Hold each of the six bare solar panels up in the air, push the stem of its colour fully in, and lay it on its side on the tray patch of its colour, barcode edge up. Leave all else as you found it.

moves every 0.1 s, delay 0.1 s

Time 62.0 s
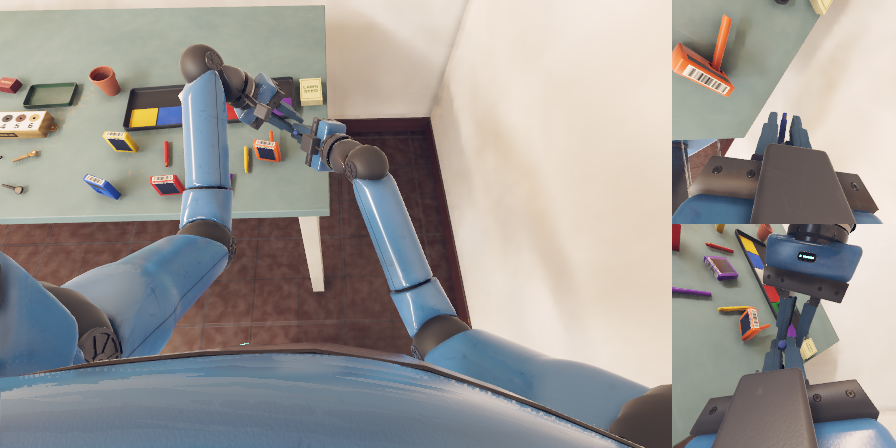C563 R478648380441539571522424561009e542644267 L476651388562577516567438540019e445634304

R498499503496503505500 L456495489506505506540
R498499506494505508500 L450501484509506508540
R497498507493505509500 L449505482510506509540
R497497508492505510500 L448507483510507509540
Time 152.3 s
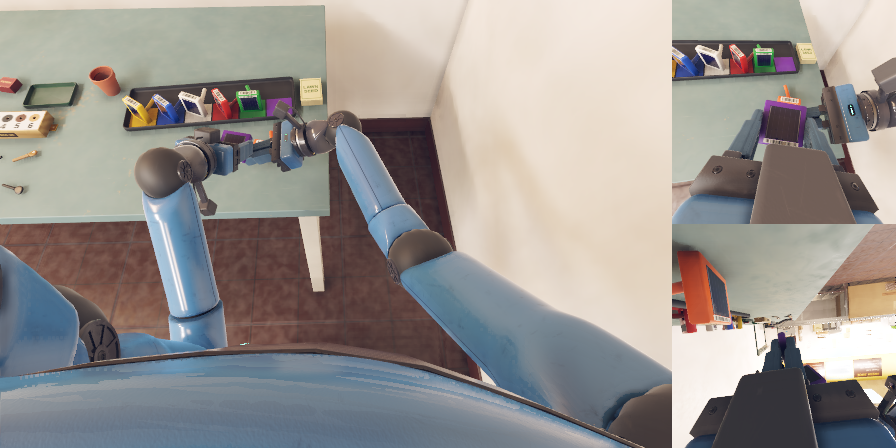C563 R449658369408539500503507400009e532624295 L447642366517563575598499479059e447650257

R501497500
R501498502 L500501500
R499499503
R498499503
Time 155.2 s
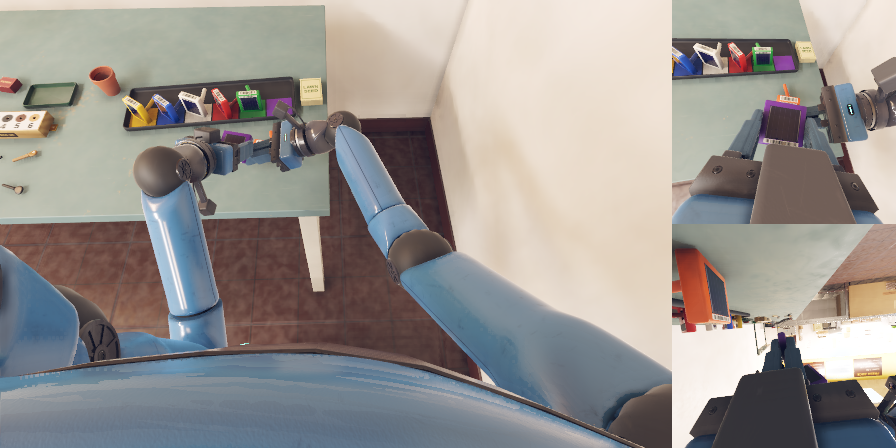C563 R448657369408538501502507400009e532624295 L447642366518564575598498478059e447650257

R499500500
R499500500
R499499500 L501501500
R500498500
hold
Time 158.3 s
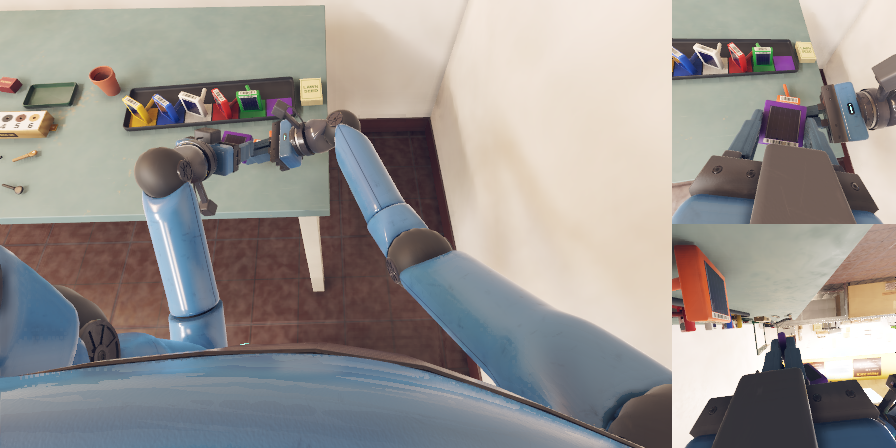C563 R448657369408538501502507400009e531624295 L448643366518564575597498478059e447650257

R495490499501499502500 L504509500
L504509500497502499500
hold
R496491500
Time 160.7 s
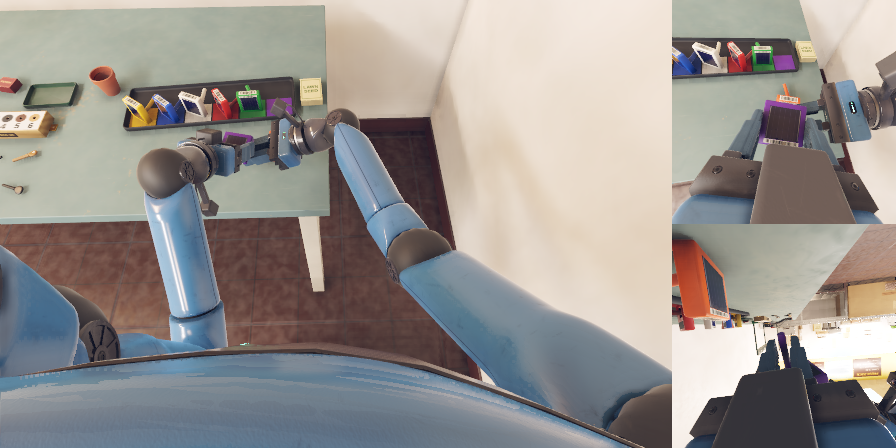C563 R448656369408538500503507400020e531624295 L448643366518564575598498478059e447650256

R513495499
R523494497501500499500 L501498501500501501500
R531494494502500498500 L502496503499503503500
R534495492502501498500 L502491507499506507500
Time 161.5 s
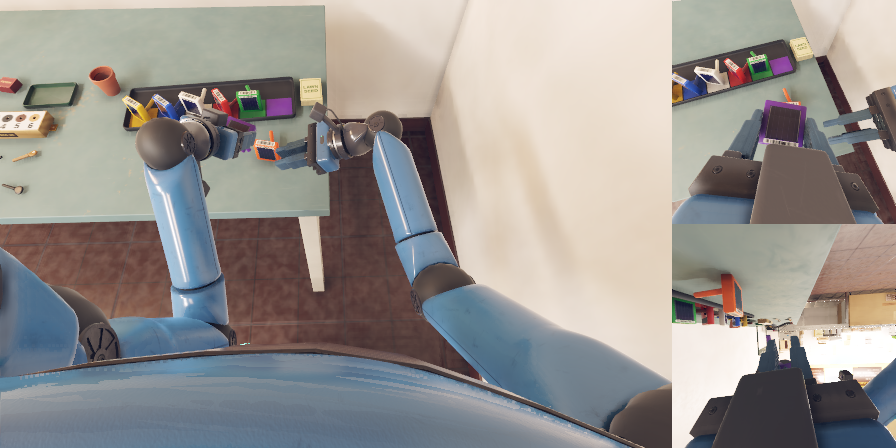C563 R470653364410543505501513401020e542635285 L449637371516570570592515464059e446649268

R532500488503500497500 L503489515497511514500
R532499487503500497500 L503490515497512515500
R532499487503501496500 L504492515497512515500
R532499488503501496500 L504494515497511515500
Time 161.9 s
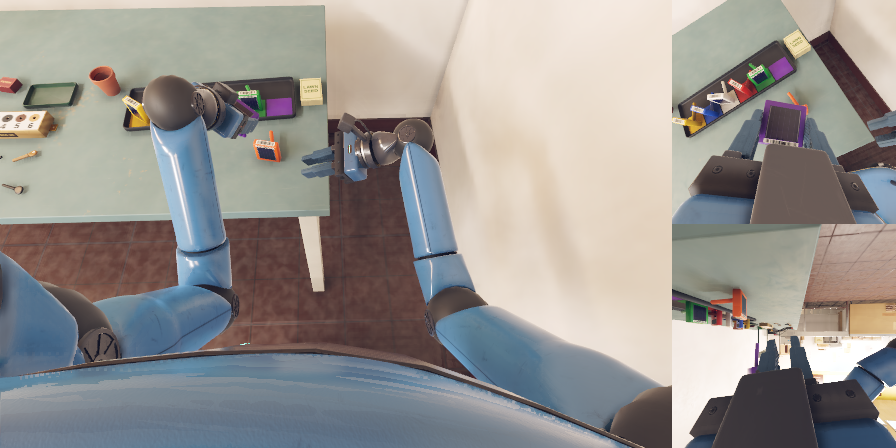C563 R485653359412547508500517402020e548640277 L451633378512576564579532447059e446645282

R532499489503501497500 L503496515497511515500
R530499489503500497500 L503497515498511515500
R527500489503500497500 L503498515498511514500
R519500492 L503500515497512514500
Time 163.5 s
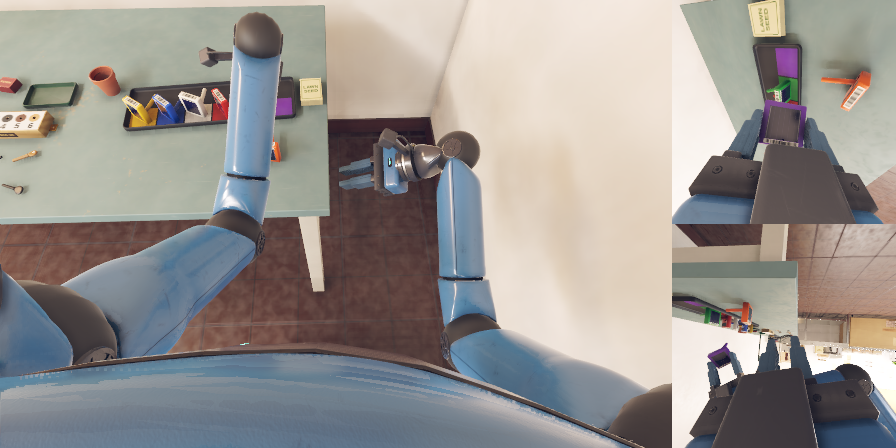C563 R503653352416552513500524403020e554644268 L456639407476582552481548415059e457631307

L503512516498512514500
L503513516498512514500
L503514516498511515500
L503516516497511515500
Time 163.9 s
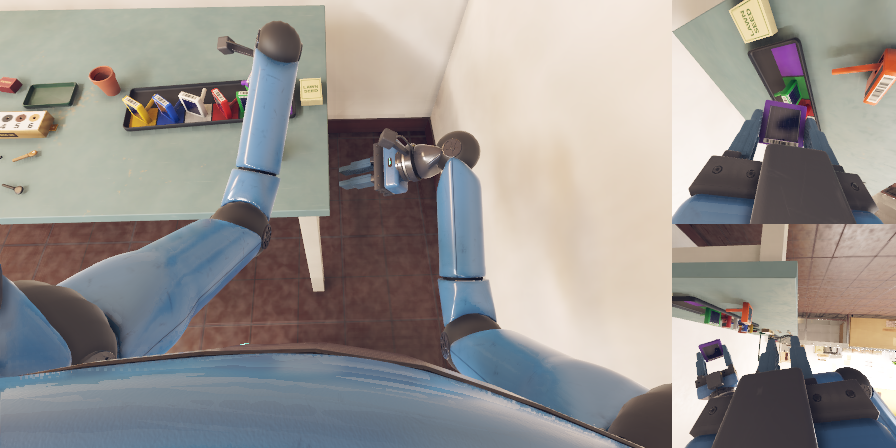C563 R503653352416552513500524403020e554644268 L457645414468578554456538419059e460628309

L503518516497512515500
L504520516498512515500
L504522516498511514500
L503524517498511514500
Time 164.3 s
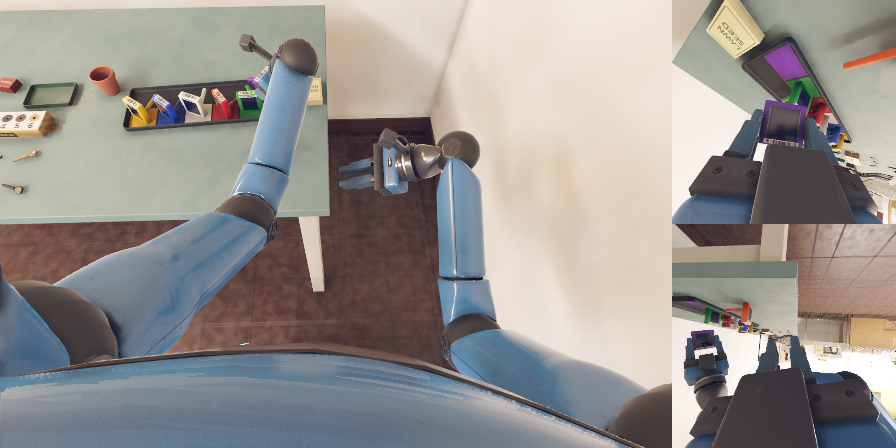C563 R503653352416552513500524403020e554644268 L459653421460572557435521427059e463626312

L503526516497512514500
L503529514498510513500
L503529512499508510500
L502526507499505506500
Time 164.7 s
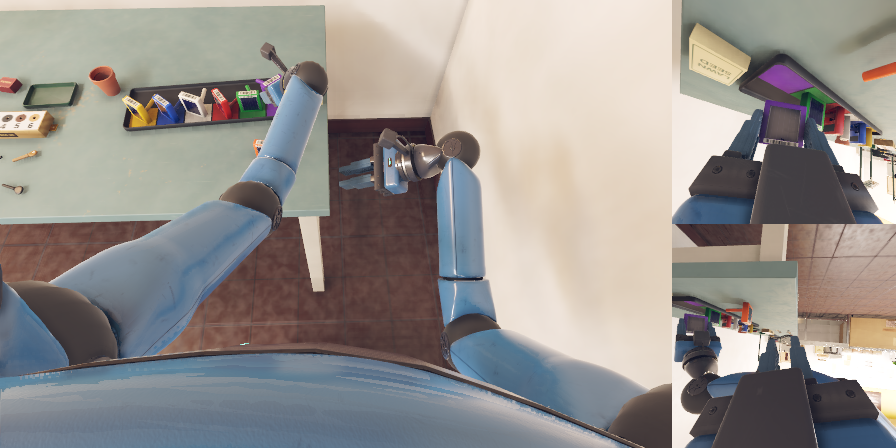C563 R503653352416552513500524403020e554644268 L460666428455565561422503438059e465622315

L501521502
L501513500500501500500
L500507499
hold
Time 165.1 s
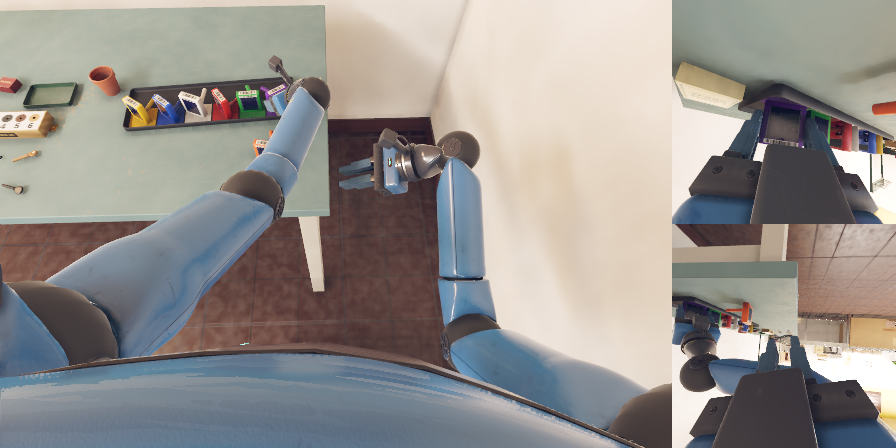C563 R503653352416552513500524403020e554644268 L461674430455564562419500441059e466618318

hold
hold
L500500500
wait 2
L500500500500500500510
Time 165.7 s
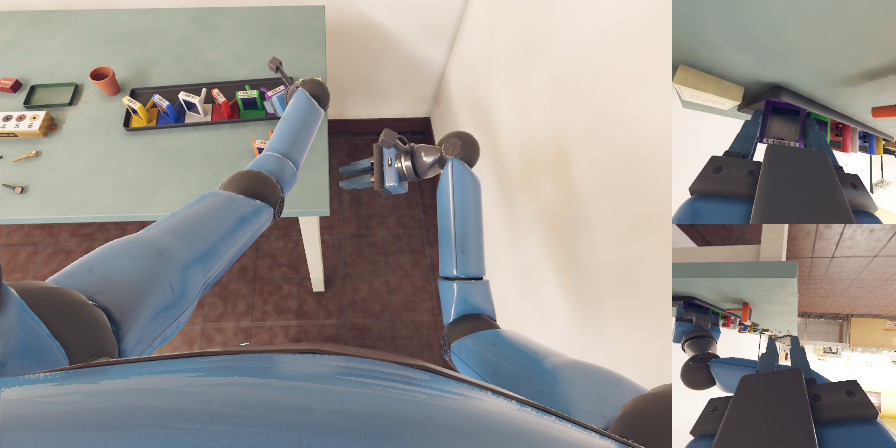C563 R503653352416552513500524403020e554644268 L460674430455564562419500441059e466618318

L500500500500500500507
hold
hold
hold
hold
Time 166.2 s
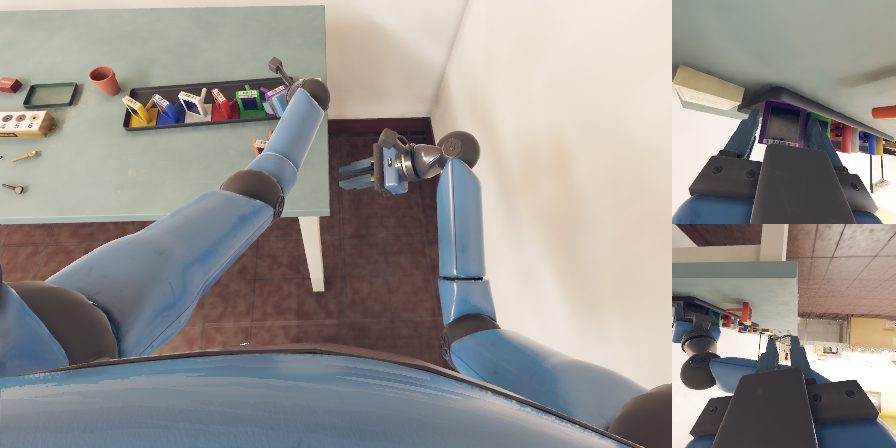C563 R503653352416552513500524403020e554644268 L460674430455564562419500441066e466618318

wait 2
R503498497500501499500 L501493498
R508495493501502498500 L503486495
R514492487502504497500 L504478489
R519489482503505497540 L504472481500499500500
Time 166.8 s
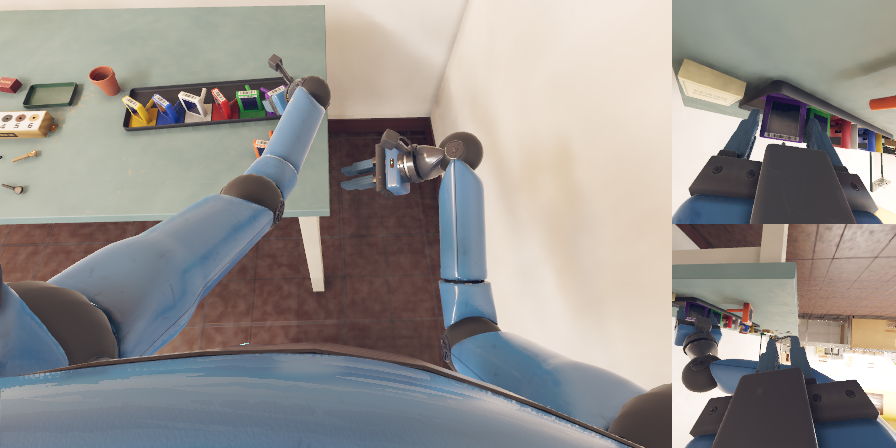C563 R504652350417554514499524403020e554645266 L461672429455564562419500441066e466620316

R522487480504505496540 L500477468500498501500
R523487480503505495540 L496485457501497502528
R520488481503505496540 L493491450501496501500
R516490484503504497540 L491494447500496501500
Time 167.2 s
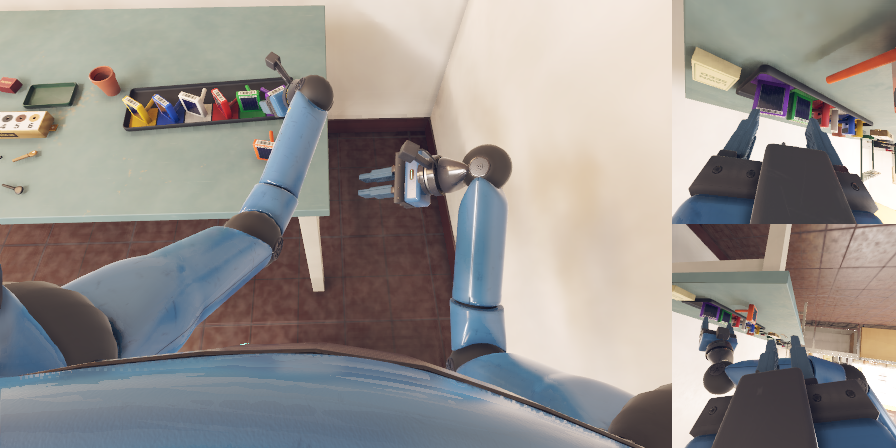C563 R514647343422558524493529405028e556648257 L461662416453563561421499439066e465632304

R511494490501503498540 L491496445500496502500
R505497496500501499537 L491496445501496502500
R501499499 L491496445500495502500
L491496445500495502500
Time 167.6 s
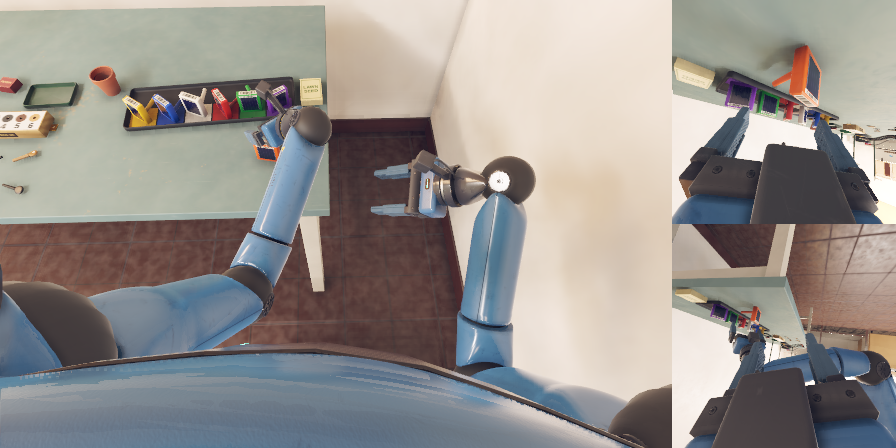C563 R519644338425559529489532406060e556649252 L458660395449562559423499436094e461643285

L491496445500496502500
L491496445500496502500
L491496449500495501500
L492497455500496501500
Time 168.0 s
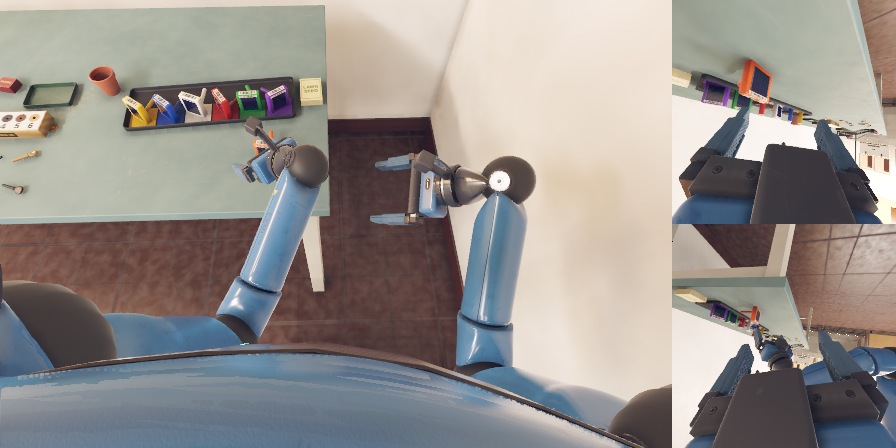C563 R519644338425559528490532406094e556649252 L454657367444561556428498431094e455649266

L495498470500497501500
L497500484500498501500
L498500494
hold
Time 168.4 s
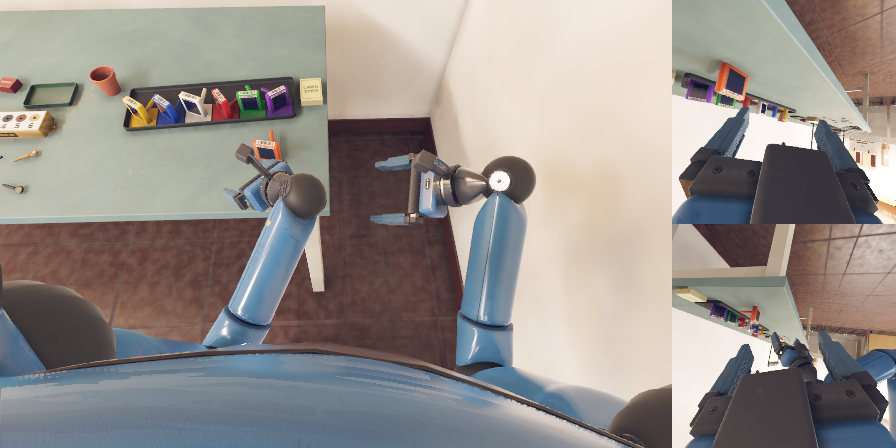C563 R519644338425559529490532406094e556649252 L452656353441560554430497428094e451650256

L500500500
hold
hold
hold
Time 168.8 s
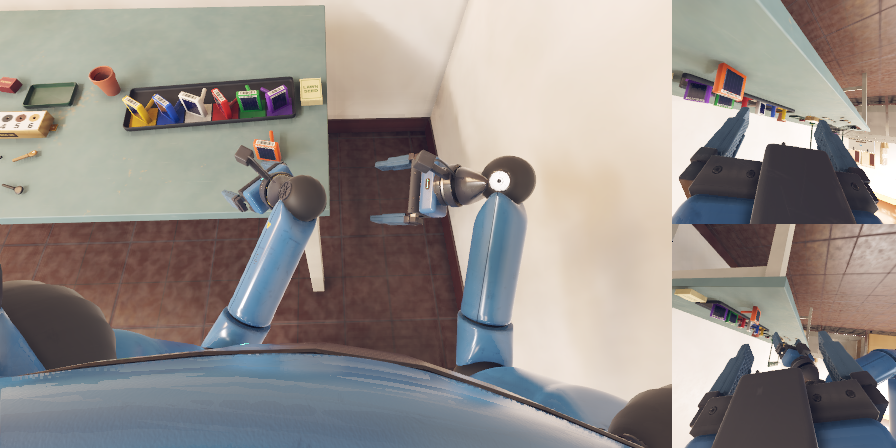C563 R519644338425559529490532406094e556649252 L452656353441560554431497428094e450650256

hold
hold
hold
hold
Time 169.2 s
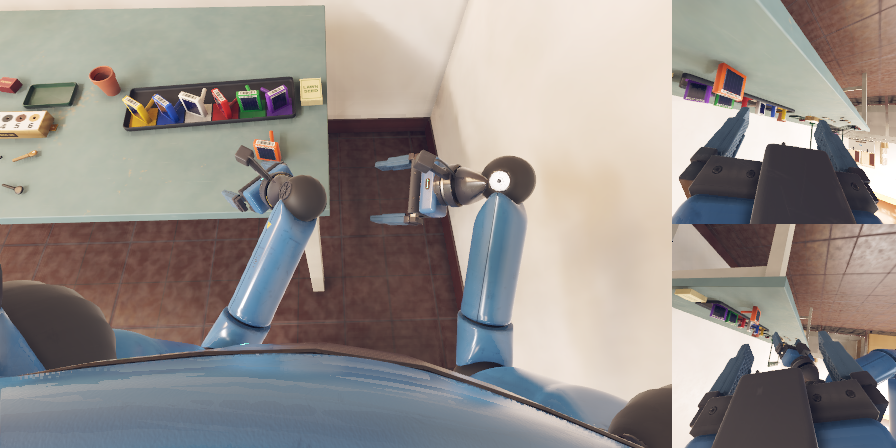C563 R519644338425559529490532406094e556649252 L452656353441560554431497428094e450650256

hold
hold
hold
hold
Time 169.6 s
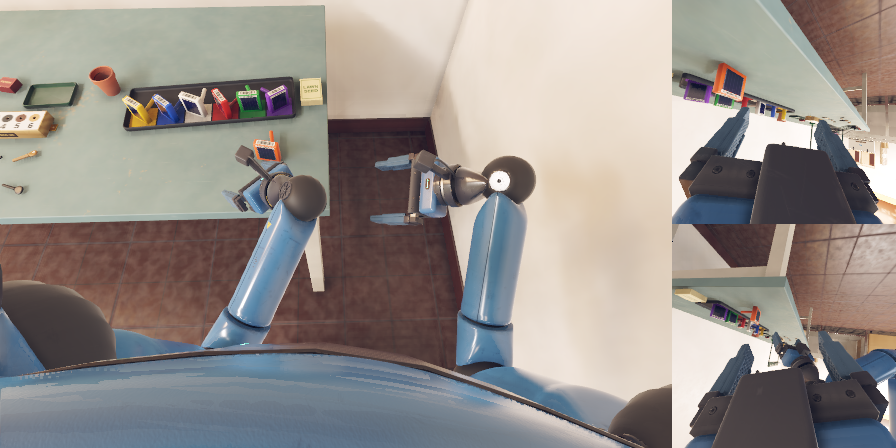C563 R519644338425559529490532406094e556649252 L452656353441560554431497428094e450650256

done
